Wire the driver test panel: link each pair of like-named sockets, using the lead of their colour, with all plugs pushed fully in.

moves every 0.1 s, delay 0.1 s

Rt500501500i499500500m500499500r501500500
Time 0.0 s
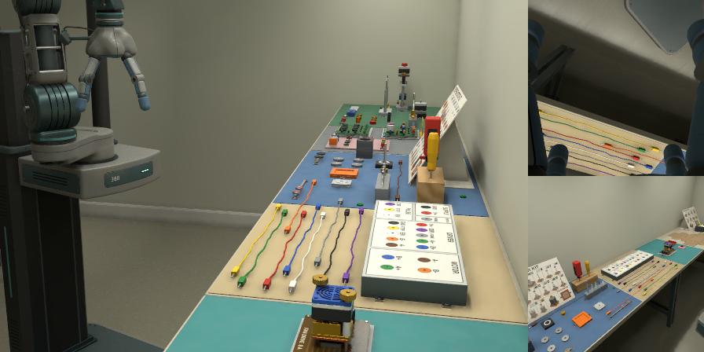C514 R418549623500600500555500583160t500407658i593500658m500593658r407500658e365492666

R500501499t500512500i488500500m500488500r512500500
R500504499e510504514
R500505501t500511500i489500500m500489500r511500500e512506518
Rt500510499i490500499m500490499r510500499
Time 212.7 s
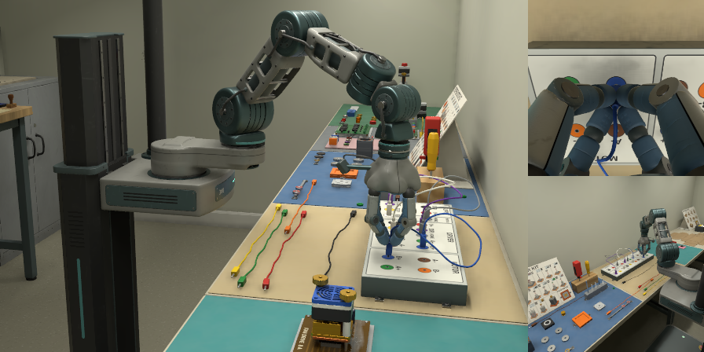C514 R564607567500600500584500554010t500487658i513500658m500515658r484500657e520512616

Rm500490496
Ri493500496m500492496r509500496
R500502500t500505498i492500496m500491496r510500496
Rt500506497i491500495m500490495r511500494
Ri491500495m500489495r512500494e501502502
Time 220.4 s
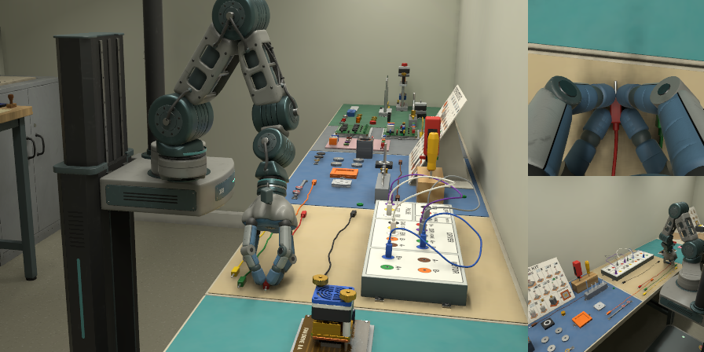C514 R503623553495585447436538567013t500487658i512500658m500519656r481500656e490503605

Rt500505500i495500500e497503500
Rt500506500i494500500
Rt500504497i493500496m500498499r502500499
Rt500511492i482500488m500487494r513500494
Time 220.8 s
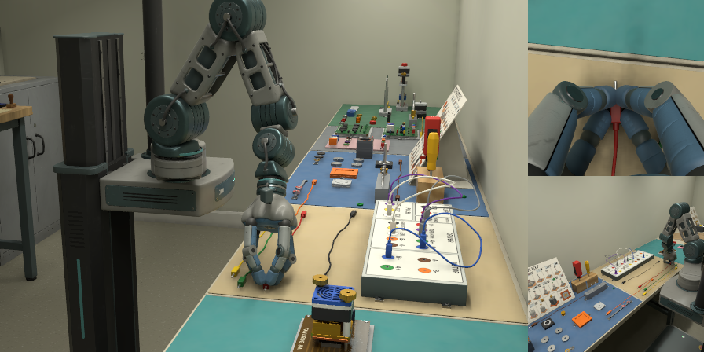C514 R503623553495585447436538567010t500490659i511500659m500519656r480500656e488503606

Rt500518487i472500480m500477487r523500487
Rt500519487i471500478m500475485r525500485
R500502499i472500480r524500486
Rt500518489
R500501500
R500497500
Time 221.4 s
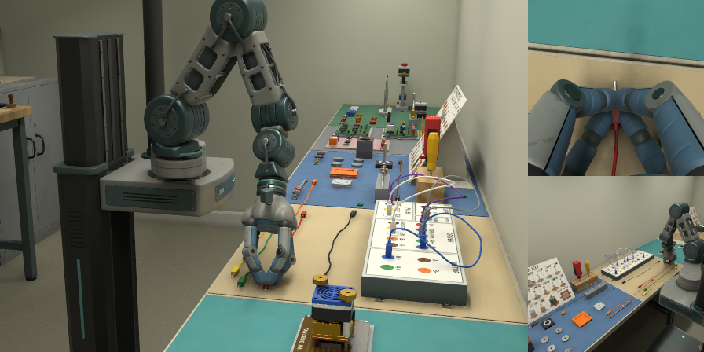C514 R503624553494585447436538567007t500491656i508500657m500517655r482500655e489503606

R500491500e488496503
R500483500t500516490i476500483m500479488r520500488e479492506
R501476502t500512493i480500487m500484492r515500492e475489509
R507474508e474488513
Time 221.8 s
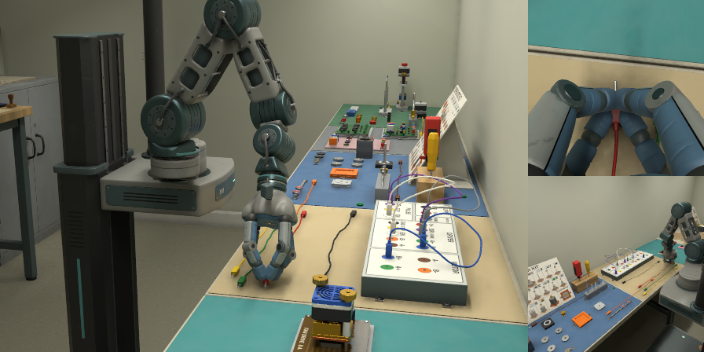C514 R503619553494585447436537567007t500491656i509500657m500517655r482500655e481500608

R509476513t500513492i479500486m500482490r517500491e479492513
R506485510t500515491i476500484m500479488r520500489
Rt500517489i473500481m500477486r522500487
Rt500516490i475500483m500479487r520500488
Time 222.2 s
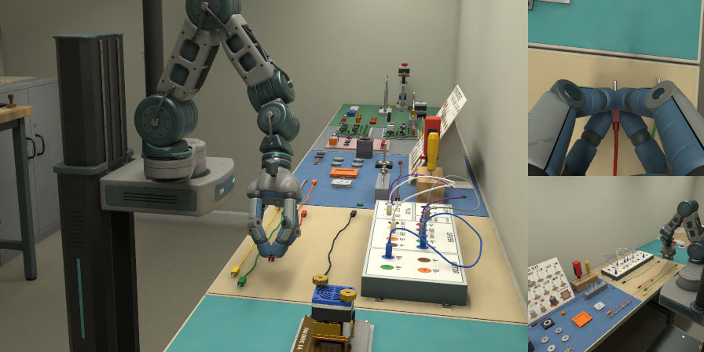C514 R506610557495585447436538567007t500491656i509500657m500517655r482500655e475498612

Rt500513493i480500487m500484491r515500492
R501499502
R507497510500502498500
R514495520501504496500r516500492
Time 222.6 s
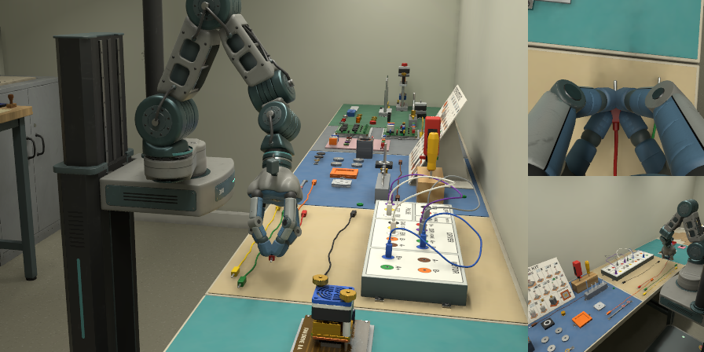C514 R506610558494585447436538567007t500491656i509500657m500517655r482500655e475497613

R518492528502507492500
R519491531503510489500e488496511
R519492531504512487500
R518492530505513486500t500515492i477500485m500481490r519500490
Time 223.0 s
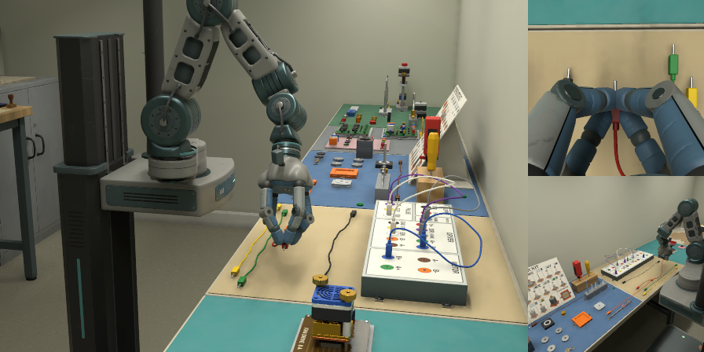C514 R514607570500587450450543575007t500491657i509500657m500517655r482500655e472496617

R519492530506513486500t500516490i475500483m500479488r521500488
R518492530506512487500t500518488i472500480m500476485r524500485
R518492531506512487500
R519493531506513488500
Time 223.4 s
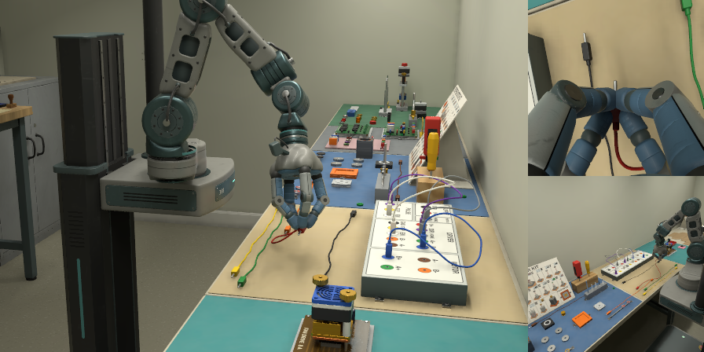C514 R522603583509589456474545586007t500492656i509500657m500517655r482500655e468494620

R519493531506513488500
R520493530507513488500r523500486
R519493530507513488500
R519493531507513488500
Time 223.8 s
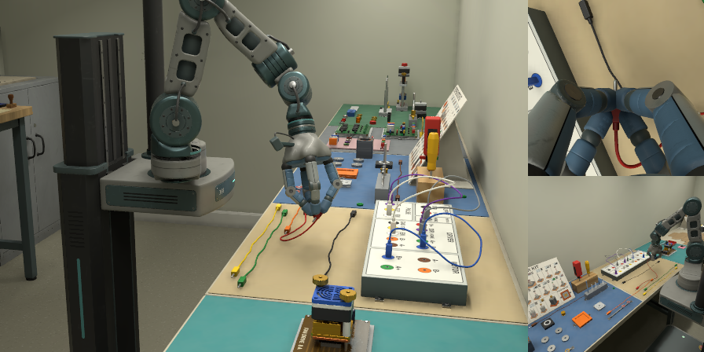C514 R531600597518591462500539592007t500492656i509500657m500517655r482500655e468493622

R520493531508513488500
R521493530508513489500
R523493528509513489500
R525494527509513489500
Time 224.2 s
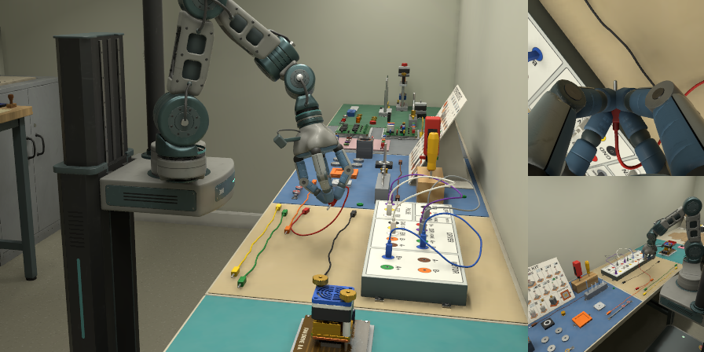C514 R540597610526591468524526594007t500492656i509500657m500517655r482500655e469493624

R528494522509513489500
R532495517509512489500
R535496510510512490500e514507503
R536496506510513490500
